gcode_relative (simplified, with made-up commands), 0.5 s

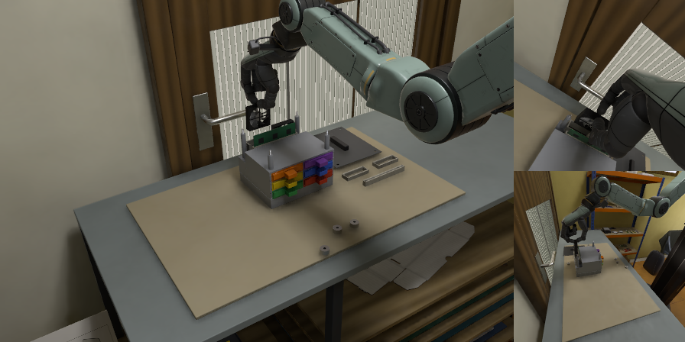R 790 217 192, -1 7 -100, 97 22 0, 1, tips 22 40 129, 25 68 131, 8 54 76, -13 51 68. Base. Camera -178 491 654, 82 -22 -53, -29 -95 -6

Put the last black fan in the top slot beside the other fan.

G91 G1 X1.4 Y1.1 Z-14.2 A1.4 B2.3 C-0.3 S0.0
